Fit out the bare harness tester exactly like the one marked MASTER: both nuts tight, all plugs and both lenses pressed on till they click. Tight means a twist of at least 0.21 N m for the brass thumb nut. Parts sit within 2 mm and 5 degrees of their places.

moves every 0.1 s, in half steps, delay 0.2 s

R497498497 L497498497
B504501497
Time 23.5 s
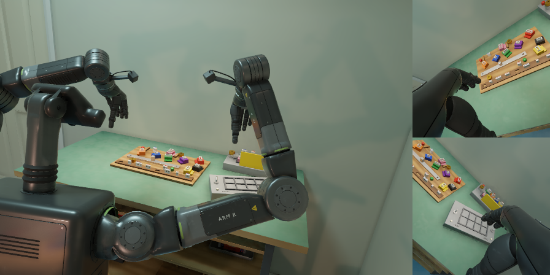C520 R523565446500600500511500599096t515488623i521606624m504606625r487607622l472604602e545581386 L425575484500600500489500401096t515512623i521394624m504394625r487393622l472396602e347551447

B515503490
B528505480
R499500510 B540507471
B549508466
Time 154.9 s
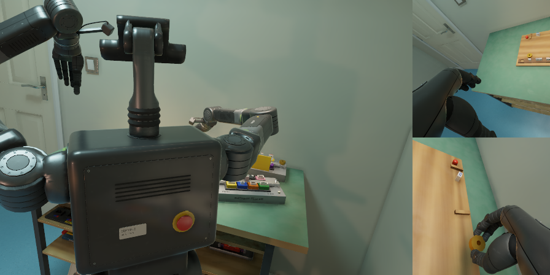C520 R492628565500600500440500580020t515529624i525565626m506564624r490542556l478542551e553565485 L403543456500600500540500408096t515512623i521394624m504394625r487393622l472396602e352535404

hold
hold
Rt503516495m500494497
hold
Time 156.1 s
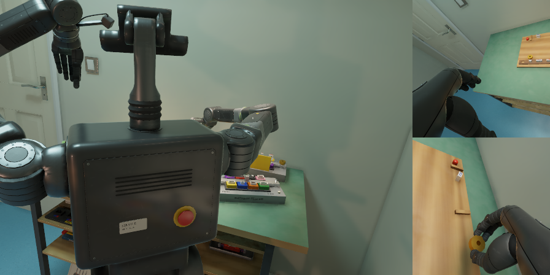C520 R492628565500600500440500580021t515529624i524565626m506564624r490542556l478542551e552562484 L403538456500600500540500408096t515512623i521394624m504394625r487393622l472396602e353531403

R499498497e485480499 L499460497e503464497
Re487480500 L499462497e503466497
R499494497e487482500 L499466497e503470499
Re490488499 L498474499e503478499
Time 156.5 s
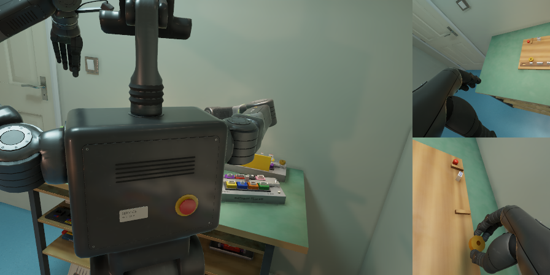C520 R492628565500600500440500580021t515529624i524565626m506564624r490542556l478542551e549558484 L403529456500600500540500408096t515512623i521394624m504394625r487393622l472396602e353524402

L498478499e502484501
hold
hold
hold
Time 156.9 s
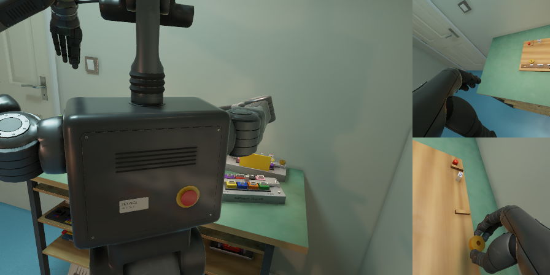C520 R492628565500600500440500580021t515529624i524565626m506564624r490542556l478542551e547555484 L403525456500600500540500408096t515512623i521394624m504394625r487393622l472396602e354519402

B500500498
B500500486
B500500468
Rt502517495m500495499 B500500453
B500500448
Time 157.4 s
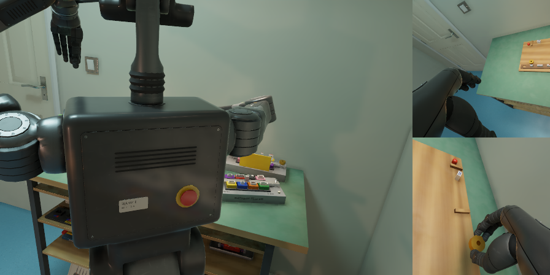C520 R495628565500600500441500581021t515529624i524565626m506564624r490542556l478542551e549555483 L404525457500600500539500408096t515512623i521394624m504394625r487393622l472396602e354518404

R501496498 B500500453
B500500467
Rt502516496m500496498 B500500486
Rt502515496i498489496
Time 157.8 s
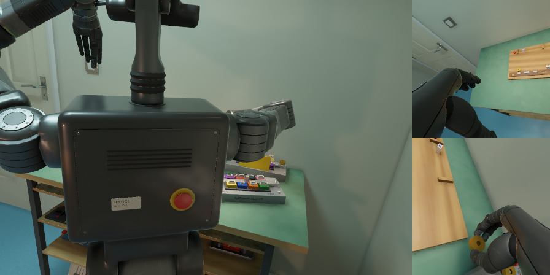C520 R521628559500600500453500588021t515529624i524565626m506564625r490542556l478542551e563555470 L416525466500600500525500403096t515512623i521394624m504394625r487393622l472396602e359518420

hold
Rt502515496m500497499
Rt502516495m500496499
Rt502518494i499488496m500495498
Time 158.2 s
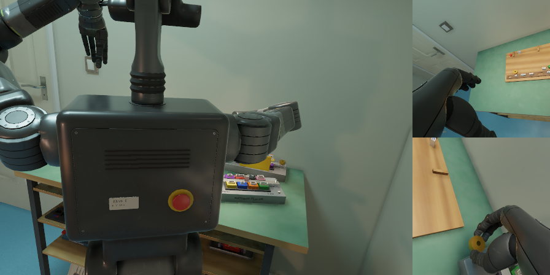C520 R525628558500600500455500589021t515528624i523565625m506564625r490542556l478542551e565555468 L418525467500600500523500403096t515512623i521394624m504394625r487393622l472396602e360518423

hold
Ri498487496
Rt503518495
hold
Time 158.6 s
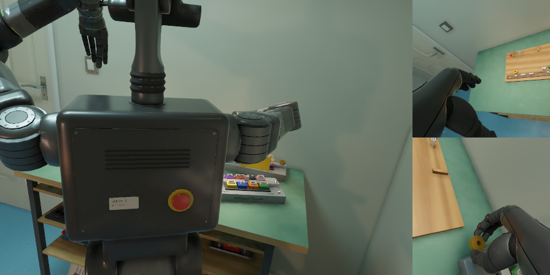C520 R525628558500600500455500589020t515529624i524565625m506564625r490542556l478542551e565555468 L418525467500600500523500403096t515512623i521394624m504394625r487393622l472396602e360518423

hold
R505470493500484500500
R512444485500464500500
R534428463500440500500
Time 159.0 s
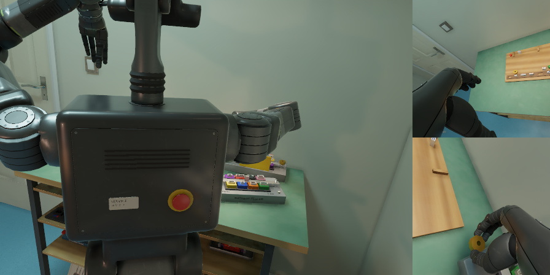C520 R525628558500600500455500589021t515529624i523565625m506564625r490542556l478542551e565555468 L418525467500600500523500403096t515512623i521394624m504394625r487393622l472396602e360518423

R557432442500422500500
R580442424500410500500
R591454411500404500500
R597468405500404500500
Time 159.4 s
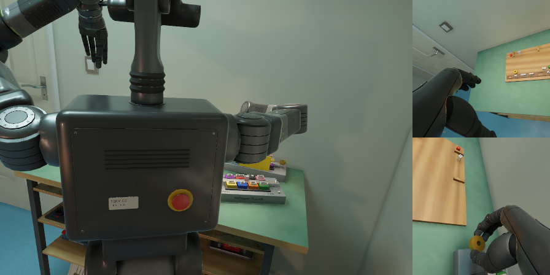C520 R531616552501600500426500568021t515529624i523565625m506564625r490542556l478542551e571555464 L418525467500600500523500403096t515512623i521394624m504394625r487393622l472396602e360518423

R599478401497406501500
R599490401496408501500
R599500401496408499500e508494490
R601512402499406497500e511494493
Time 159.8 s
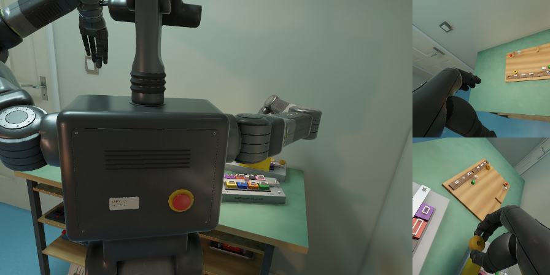C520 R550610534500600502400500509021t515529624i523565625m506564625r490542556l478542551e578556459 L418525467500600500523500403096t515512623i521394624m504394625r487393622l472396602e360518423

R597522405499404497500e512498491
R588540412496404499500e506510494
R574554424496408499500e506514496
R548562449497426497500
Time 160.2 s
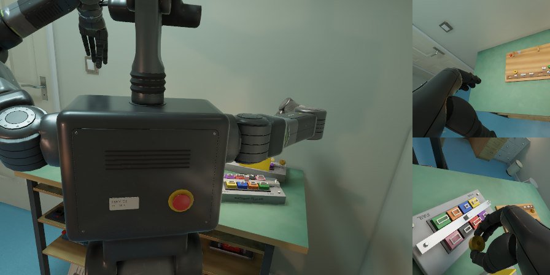C520 R570612516500600502415501448021t515529624i523565625m506564625r490542556l478542551e581555456 L418525467500600500523500403096t515512623i521394624m504394625r487393622l472396602e360519423

R525558473499450497500
R508540488499474497500
hold
R499500497499498497500
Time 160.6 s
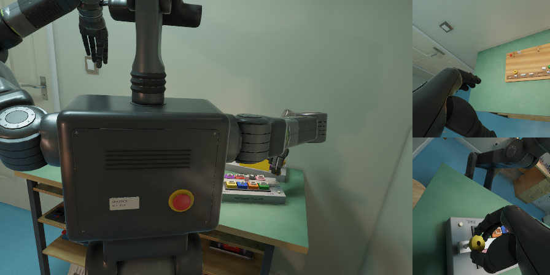C520 R580623505499600501451501413021t515529624i523565625m506564625r490542556l478542551e581559455 L418525467500600500523500403096t515512623i521394624m504394625r487393622l472396602e360518423

hold
hold
R496498499498500499500
R494498498
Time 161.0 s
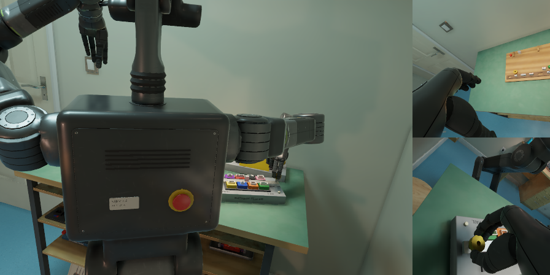C520 R581626505500600500455500411021t515529624i523565625m506564625r490542556l478542551e581560456 L418525467500600500523500403096t515512623i521394624m504394625r487393622l472396602e360518423

R494500498498500499500
R497502497498500499500
R499504497
R499506497
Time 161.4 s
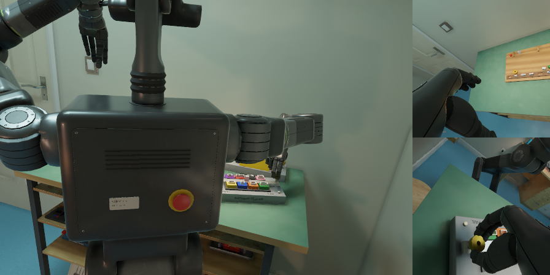C520 R580626505500600499455499411021t515529624i523565625m506564625r490542556l478542551e580560456 L418525467500600500523500403096t515512623i521394624m504394625r487393622l472396602e360518423

R499508497
R499508497
R498506499
R498504499500502500500
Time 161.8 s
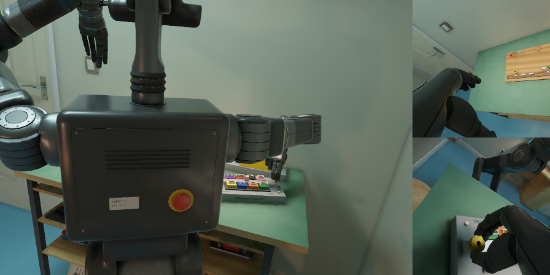C520 R580628505500600498455499411021t515529624i523565625m506564625r490542556l478542551e579561457 L418525467500600500523500403096t515512623i521394624m504394625r487393622l472396602e360518423

R499502497500516500500
R499498497502536501500
R501498498502572501500
R501500498500604500500
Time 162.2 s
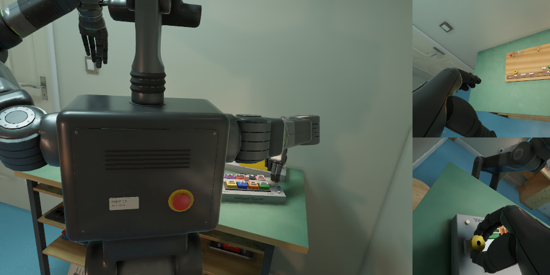C520 R580629505500600498452498412021t515529624i523565625m506564625r490542556l478542551e579562457 L418525467500600500523500403096t515512623i521394624m504394625r487393622l472396602e360518423

R501500498500620500500e567488426
R501498498502626501500
R501498498502628501500i498486495m500496499
R501498496502628501500
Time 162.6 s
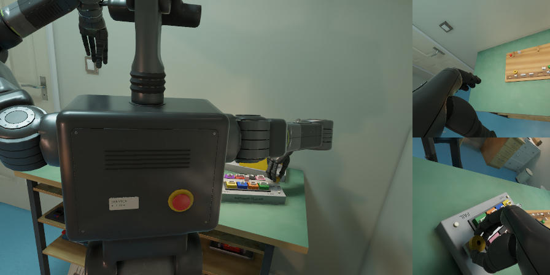C520 R580629505500600498410499457020t515529624i523565625m506564625r490542556l478542551e587562448 L418525467500600500523500403096t515512623i521394624m504394625r487393622l472396602e360518423

R501498496502624501500
R499500496502618501500
R499498497502600501500
R499500497502578501500
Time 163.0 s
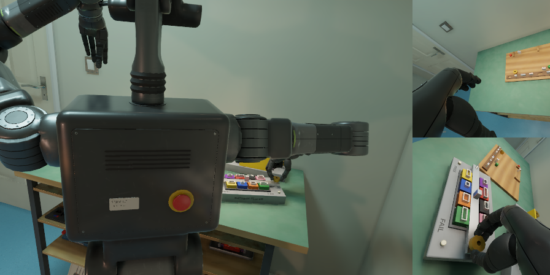C520 R580629505499600499408500540020t514529624i524565625m506564625r490542556l478542551e600556427 L418525467500600500523500403096t515512623i521394624m504394625r487393622l472396602e360518423

R499500497500566500500
R499500497501560498500
R499500497501558498500
R499498497500556500500e505498485
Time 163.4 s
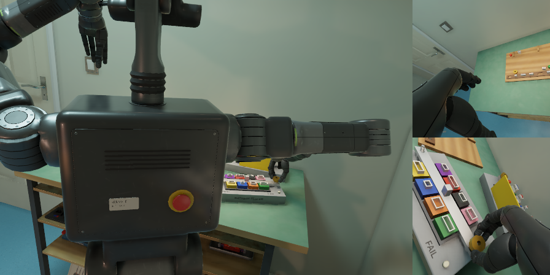C520 R580629504499600500447499585020t514529624i524565625m506564625r490542556l478542551e604551415 L418525467500600500523500403096t515512623i521394624m504394625r487393622l472396602e360518423

R499500497500556500500
R499500497500556500500
R499500497500558500500
R499500497500566500500
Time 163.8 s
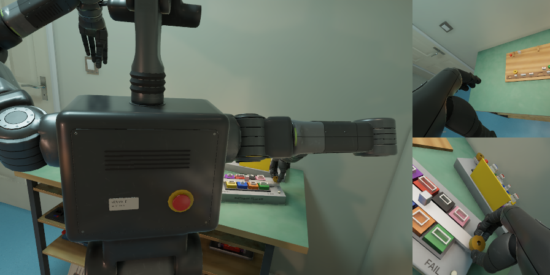C520 R580629504499600501482499598021t514529624i524565625m506564625r490542556l478542551e604549411 L418525467500600500523500403096t515512623i521394624m504394625r487393622l472396602e360518423

R498500499500576500500
R498500499500584500500
R498500499500598500500
R498500499498614499500
